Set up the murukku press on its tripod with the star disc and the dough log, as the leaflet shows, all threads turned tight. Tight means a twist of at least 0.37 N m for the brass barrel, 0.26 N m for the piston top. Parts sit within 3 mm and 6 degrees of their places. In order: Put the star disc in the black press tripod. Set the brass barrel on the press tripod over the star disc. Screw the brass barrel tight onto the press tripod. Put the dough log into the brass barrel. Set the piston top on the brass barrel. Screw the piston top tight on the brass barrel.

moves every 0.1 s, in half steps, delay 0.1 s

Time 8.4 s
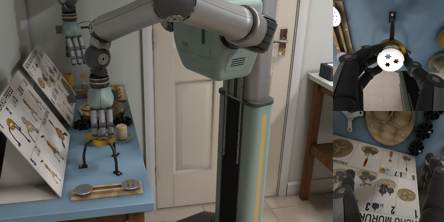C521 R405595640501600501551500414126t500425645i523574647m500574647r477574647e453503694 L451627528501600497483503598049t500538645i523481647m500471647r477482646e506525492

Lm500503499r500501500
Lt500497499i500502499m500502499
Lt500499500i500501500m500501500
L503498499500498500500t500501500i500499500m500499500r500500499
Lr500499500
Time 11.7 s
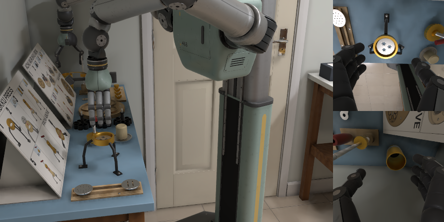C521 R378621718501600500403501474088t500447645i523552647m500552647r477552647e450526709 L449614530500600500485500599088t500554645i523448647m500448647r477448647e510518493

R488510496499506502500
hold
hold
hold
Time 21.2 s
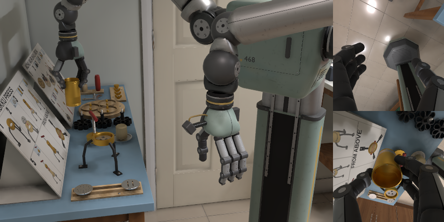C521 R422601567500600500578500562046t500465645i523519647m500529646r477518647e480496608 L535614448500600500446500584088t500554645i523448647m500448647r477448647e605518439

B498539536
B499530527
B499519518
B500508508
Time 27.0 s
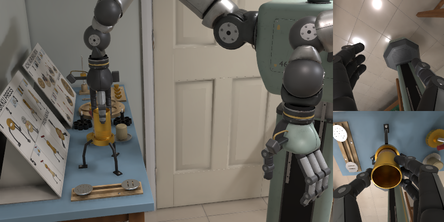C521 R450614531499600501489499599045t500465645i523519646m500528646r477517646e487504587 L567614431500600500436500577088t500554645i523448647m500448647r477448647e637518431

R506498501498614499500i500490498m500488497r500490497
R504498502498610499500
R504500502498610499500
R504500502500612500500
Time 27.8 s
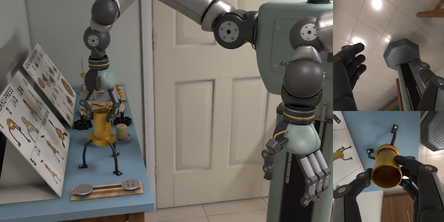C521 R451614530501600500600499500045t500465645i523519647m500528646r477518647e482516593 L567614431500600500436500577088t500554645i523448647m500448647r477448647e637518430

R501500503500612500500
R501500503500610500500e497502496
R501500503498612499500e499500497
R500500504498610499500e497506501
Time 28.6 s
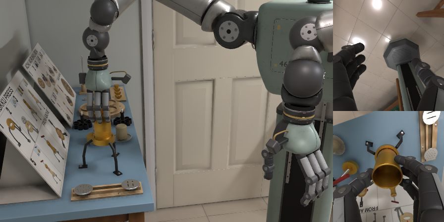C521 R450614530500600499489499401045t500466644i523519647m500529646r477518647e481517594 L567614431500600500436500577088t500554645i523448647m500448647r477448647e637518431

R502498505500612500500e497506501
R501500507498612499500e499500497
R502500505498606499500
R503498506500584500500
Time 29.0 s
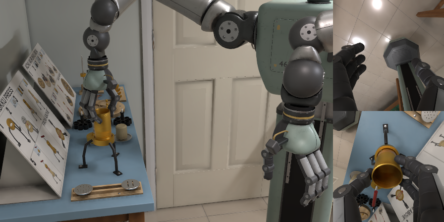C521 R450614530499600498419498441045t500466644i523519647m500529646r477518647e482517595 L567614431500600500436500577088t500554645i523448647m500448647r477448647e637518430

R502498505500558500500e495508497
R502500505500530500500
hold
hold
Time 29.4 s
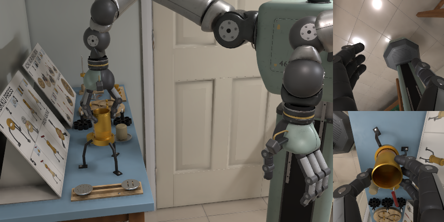C521 R450614530499600499404498474045t500466644i523519647m500529646r477518647e481519595 L567614431500600500436500577088t500554645i523448647m500448647r477448647e637518430

hold
R504496502500500500500
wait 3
R504496502
R504496502500500500500
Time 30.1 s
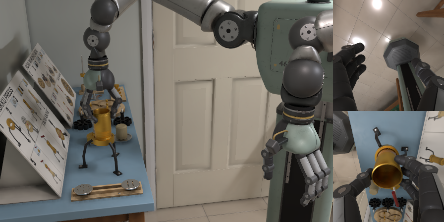C521 R450614530499600499403498474045t500466644i523519647m500529646r477518647e481519595 L567614431500600500436500577088t500554645i523448647m500448647r477448647e637518430

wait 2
R503498504500498500500t500515497i500492497m500491498r500492497
R503500504t500504499i500498499m500497499r500498499
R503500504500498500500t500499500i500501500m500501500r500501500
R503500504500496500500
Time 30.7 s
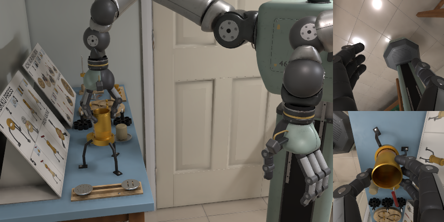C521 R450614530499600499404499473047t500465645i523520647m500529646r477518647e481519595 L567614431500600500436500577088t500554645i523448647m500448647r477448647e637518430

R503500504500484500500i500501500m500501500r500501500
R504500502502466501500t500499500m500501500r500501500
R504500500502442501500t500497500i500503500m500504500r500504500
R505498498500420500500t500493500i500508499m500507500r500509500
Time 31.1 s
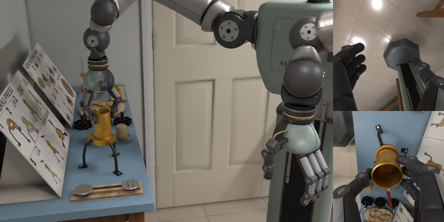C521 R450614531499600500410499456050t500463645i523523647m500531646r477520647e481518595 L567614431500600500436500577088t500554645i523448647m500448647r477448647e637518430

R505496498500406500500t500493500i500513499r500512500
R504496500502400501500t500496500i500514499r500513500e508470481
R506498501502394501500t500499500i500508500m500501500r500510500
R506498501502394501500t500501500i500503500
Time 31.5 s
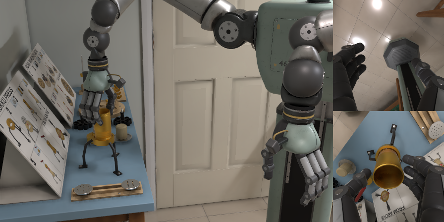C521 R450614530500600500461500408062t500457645i523536646m500537646r477532647e483514592 L567614431500600500436500577088t500554645i523448647m500448647r477448647e637518430

R504498502501394503500t500502500
R504498502499394502500t500503500e510472481
R504496502500392500500t500504500
R504496502502394501500
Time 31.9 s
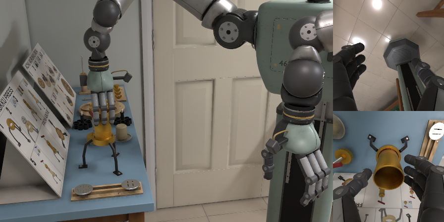C521 R450614530500600500540500408060t500459645i523537646m500537646r477536647e485508589 L567614431500600500436500577088t500554645i523448647m500448647r477448647e637518430

R504498502501396503500
R504498500499394502500
R504498502500394500500e514474474
R503498504502394501500
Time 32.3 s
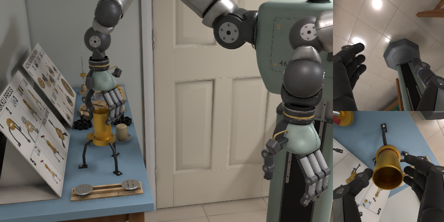C521 R451615530500600499593500464058t500461645i523537646m500537646r477536647e488502586 L567614431500600500436500577088t500554645i523448647m500448647r477448647e637518430

R504498502502394501500
R504496502499392502500e502494492
R503498504499392502500
R501498503502394501500e495504497
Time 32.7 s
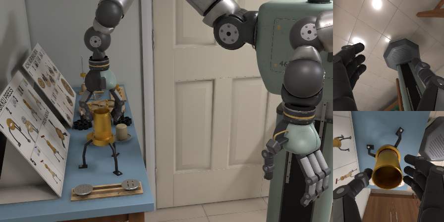C521 R451614531500600500590500543058t500461645i523537646m500537646r477536647e490498582 L567614431500600500436500577088t500554645i523448647m500448647r477448647e637518430

R502498501502396501500
R502498501499398502500e495506502
R503498504499418502500
R504496502500446500500
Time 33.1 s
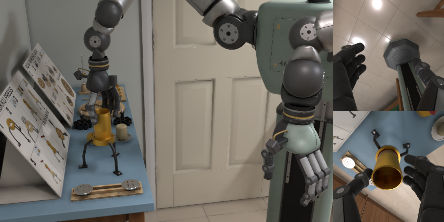C521 R450615531500600499535501593058t500461645i523537646m500537646r477536647e490498582 L567614431500600500436500577088t500554645i523448647m500448647r477448647e637518430

R504496502502472501500
hold
hold
R502498501
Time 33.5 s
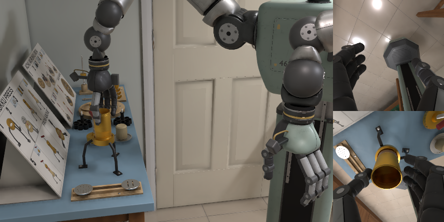C521 R450614531499600500518500598058t500461645i523537646m500537646r477536647e491497581 L567614431500600500436500577088t500554645i523448647m500448647r477448647e637518430

hold
hold
hold
R502500501
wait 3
Rt500503500i500497500m500497500r500496500
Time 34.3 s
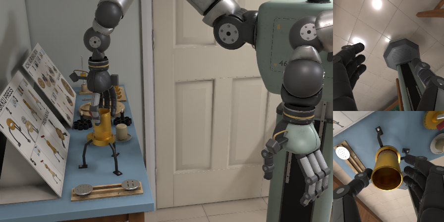C521 R450615531499600500518500598058t500461645i523537646m500537646r477536647e490497580 L567614431500600500436500577088t500554645i523448647m500448647r477448647e637518430

Rt500505500i500495500m500495500r500495500
R504496500500502500500r500495500
Rt500499500i500495500m500495500r500495500
Rt500499500i500495500m500495500r500495500
Ri500495500m500495500r500495500
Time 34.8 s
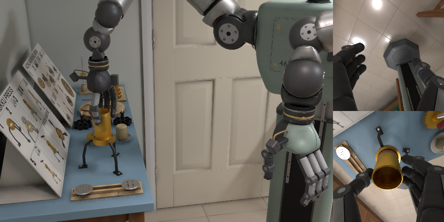C521 R450615531500600500519500598051t500464645i523532646m500532646r477531647e490497580 L567614431500600500436500577088t500554645i523448647m500448647r477448647e637518430

R504498502500502500500i500495500m500495500r500495500
R502498501i500495500m500501500r500495500
Ri500495500r500495500
Ri500495500r500495500
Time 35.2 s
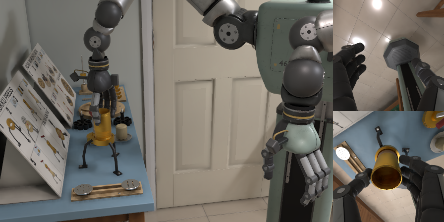C521 R450615531500600500520500598050t500462645i523527646m500530647r477525647e490497580 L567614431500600500436500577088t500554645i523448647m500448647r477448647e637518430

R502498501499502502500i500495500r500495500
R504498502499504502500i500495500r500495500
R504496502500510500500i500495500r500499500
R504498502500518500500i500495500
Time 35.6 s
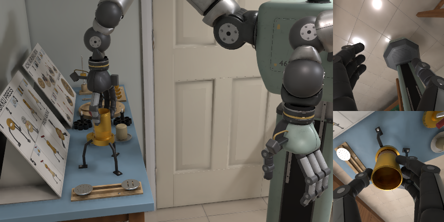C521 R450615531499600500521500598051t500462645i523521646m500531647r477521647e490497581 L567614431500600500436500577088t500554645i523448647m500448647r477448647e637518430

R503498499500532500500t500504500i500499500m500498500r500497499
R504498500498550499500t500512498i500496498m500494499r500491497
R504498500498572499500t500520496i500492497m500490498r500487496
R504498500500590500500t500521494i500490496m500489497r500487495
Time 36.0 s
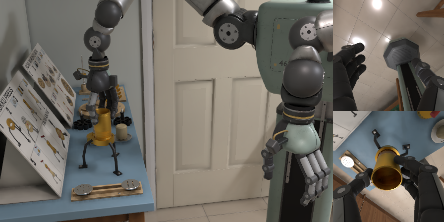C521 R450615531500600500544500590048t500464645i523518646m500530646r477521647e489499583 L567614431500600500436500577088t500554645i523448647m500448647r477448647e637518430

R504498500500602500500t500522494i500489497m500489498r500486496
R503498499498610499500
R503496499498614499500m500489498
R503496499498612499500i500489496
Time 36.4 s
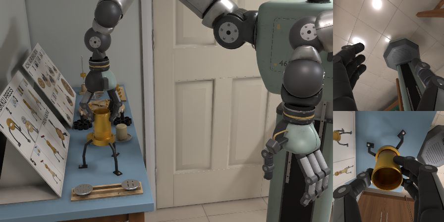C521 R451615531500600500593500536046t500466644i523517646m500529646r477520647e486504587 L567614431500600500436500577088t500554645i523448647m500448647r477448647e637518430

R501498498500614500500
R500498500500614500500
R500498500498612499500
R500498500498614499500
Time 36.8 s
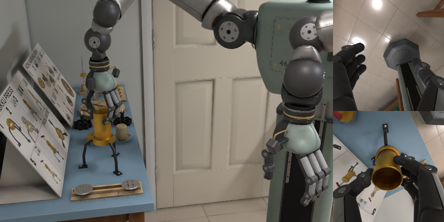C521 R451615530500600500588500453046t500466644i523517646m500529646r477520647e483511591 L567614431500600500436500577088t500554645i523448647m500448647r477448647e637518430

R499496502500614500500e489524503
R499496502501614498500
R499498502500612500500e496504495
R498498504500612500500e500496496
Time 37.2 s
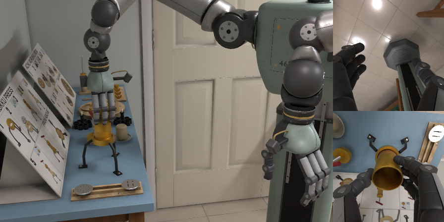C521 R451615530500600500523500403046t500466644i523518646m500529647r477520647e481518593 L567614431500600500436500577088t500554645i523448647m500448647r477448647e637518430

R500496504500614500500e500498496
R500498504500614500500e500498496
R499498506500614500500
R501496507498610499500e494514503
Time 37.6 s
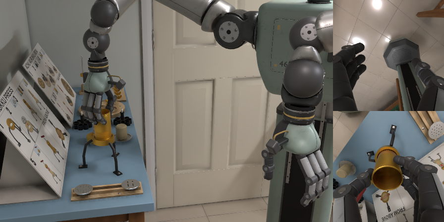C521 R450615530500600500443500418046t500466644i523518646m500529647r477520647e481517593 L567614431500600500436500577088t500554645i523448647m500448647r477448647e637518430

R501498507498586499500e500496496
R502498505500558500500
R502496505502530501500e500492491
hold
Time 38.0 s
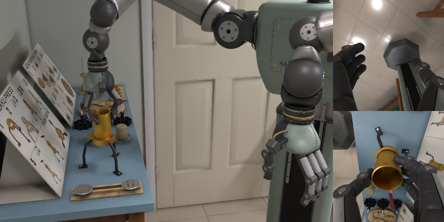C521 R450615530500600499405499469045t500466644i523518646m500529647r477520647e481518594 L567614431500600500436500577088t500554645i523448647m500448647r477448647e637518430

R502496505500500500500
hold
R504498502500500500500
hold
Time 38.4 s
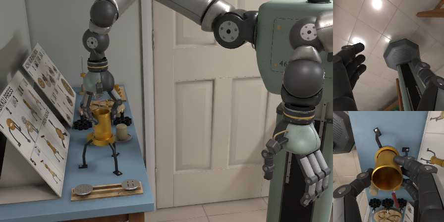C521 R450615530500600499404500473046t500466644i523518646m500529647r477520647e481518594 L567614431500600500436500577088t500554645i523448647m500448647r477448647e637518430

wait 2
R504498502
hold
Rm500488497r500486495
hold
Rt500520495
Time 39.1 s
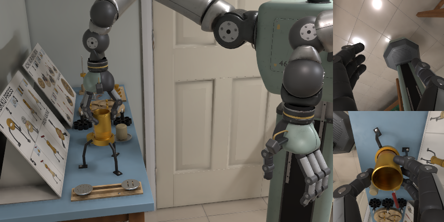C521 R450615530500600500404500474045t500466644i523518646m500529646r477520647e481517593 L567614431500600500436500577088t500554645i523448647m500448647r477448647e637518430

Rt500510498i500495498m500494499r500493498
R502496505500498500500t500499500i500500501m500500501r500500501
Ri500501500m500501500r500501500
hold
R504498505500490500500t500500499i500501499m500501499r500501499
R503498504500474500500t500499500i500501500m500502500r500502500
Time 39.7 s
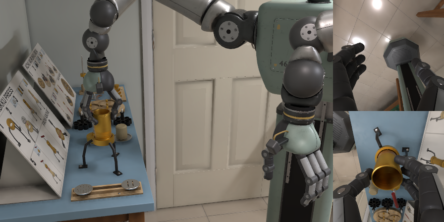C521 R450615530500600500404500473049t500464645i523519647m500531647r477521647e481517593 L567614431500600500436500577088t500554645i523448647m500448647r477448647e637518430

R504498502499452502500t500495500i500505500m500505500r500506500
R504498502499428502500t500491501i500512500m500507500r500512500
R504496500502412501500t500493501i500516499m500505500r500513500
R504496500502400501500t500497500i500513499m500502500r500510499e507472479
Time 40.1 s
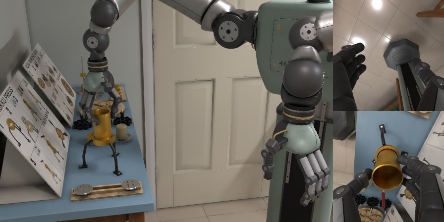C521 R450615530500600499419499441057t500460645i523525647m500535647r477527647e482515593 L567614431500600500436500577088t500554645i523448647m500448647r477448647e637518430

R504498500499396502500t500501500i500506500
R504498500499394502500t500502500
R504498500501394503500t500503500r500501500e511470476
R504498502502394501500t500503500
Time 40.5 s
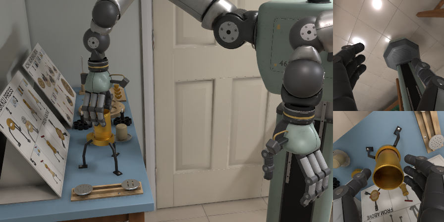C521 R450615530500600500483500402062t500458645i523537647m500537647r477536646e484510590 L567614431500600500436500577088t500554645i523448647m500448647r477448647e637518430

R504496502500392500500t500504500
R504496502500394500500
R504498502499394502500
R504498502501394503500e513472473
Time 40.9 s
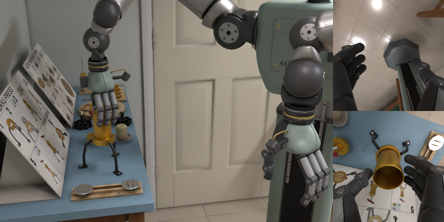C521 R450615530500600500559500419058t500461645i523537647m500537647r477537647e487504586 L567614431500600500436500577088t500554645i523448647m500448647r477448647e637518430

R504498502501394503500
R504498502502396501500
R504498502500394500500e503492486
R504498502500394500500
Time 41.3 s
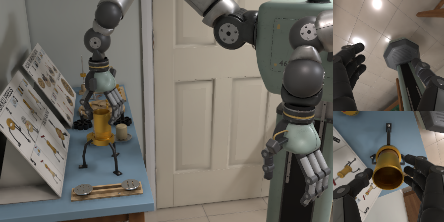C521 R451615531500600500599500485058t500462645i523537647m500537647r477537647e489498581 L567614431500600500436500577088t500554645i523448647m500448647r477448647e637518430

R503498504499392502500e497504501
R503496504499392502500
R502496501499394502500e496506500
R502498501501394503500e497502494
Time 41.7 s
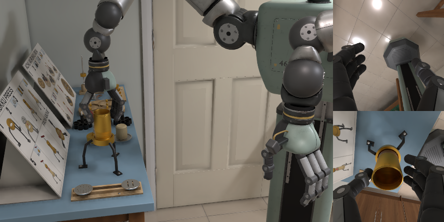C521 R450615531500600499579500561058t500462645i523537647m500537647r477537647e490497581 L567614431500600500436500577088t500554645i523448647m500448647r477448647e637518430

R502498501501408503500e496504495
R502498501502434501500e493508501
R502496501500462500500
R503498504500484500500
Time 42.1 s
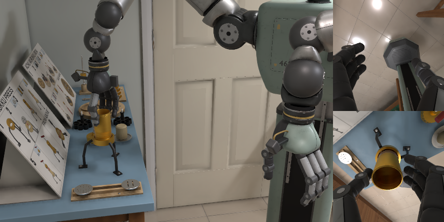C521 R450615531500600500525500597058t500462645i523537647m500537647r477537647e490498581 L567614431500600500436500577088t500554645i523448647m500448647r477448647e637518430

R504498502
hold
hold
R502498501500502500500t500504500i500496500m500496500r500496500
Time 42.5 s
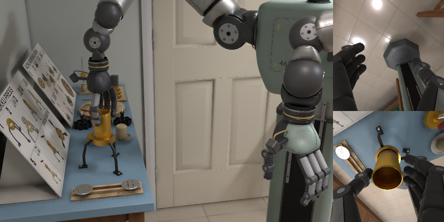C521 R450615531500600500518500598058t500462645i523537647m500537647r477537647e490498581 L567614431500600500436500577088t500554645i523448647m500448647r477448647e637518430

Rt500505500i500495500m500495500r500495500
Rt500505500i500495500m500495500r500495500
R504496502500502500500t500501500i500495500m500495500r500495500
Ri500495500m500495500r500495500
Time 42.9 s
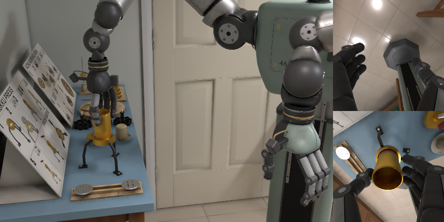C521 R450615531500600500519500598051t500465645i523533647m500533647r477533647e490498581 L567614431500600500436500577088t500554645i523448647m500448647r477448647e637518430

Ri500495500m500495500r500495500
R504498502499502502500i500494500m500500499r500495500
Ri500495500m500501500r500495500
R504498502500502500500i500495500r500495500
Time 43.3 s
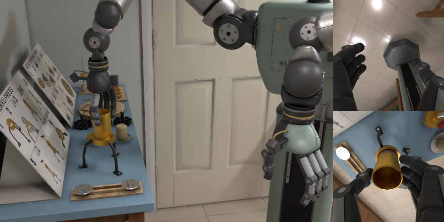C521 R450615531500600500520500598049t500464645i523527647m500530647r477527647e490498582 L567614431500600500436500577088t500554645i523448647m500448647r477448647e637518430

Ri500494500r500495500
R502498501i500494500r500495500
R502498501500502500500i500494500r500495500
R504498502500506500500i500494500r500499500
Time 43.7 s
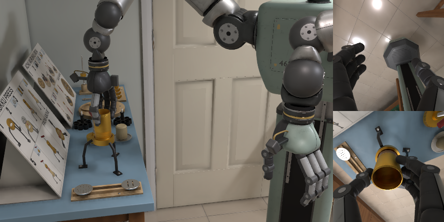C521 R450615531500600500521500598050t500464645i523521647m500531647r477522647e490498582 L567614431500600500436500577088t500554645i523448647m500448647r477448647e637518430

R502496501500512500500t500506499i500498499m500497499r500498499
R503498499500526500500t500514497i500496498m500493499r500495498
R504498500500544500500t500520495i500493497m500490498r500491497
R504496502500564500500t500519495i500491497r500490497
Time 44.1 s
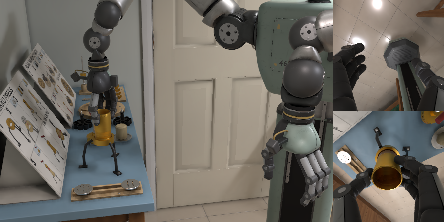C521 R450615531500600500531500595048t500465645i523519647m500530646r477521647e489499582 L567614431500600500436500577088t500554645i523448647m500448647r477448647e637518430

R504496500498584499500t500519495i500490497m500490498r500489497
R504496500498598499500
R504496500500604500500r500490497
R504496500500608500500
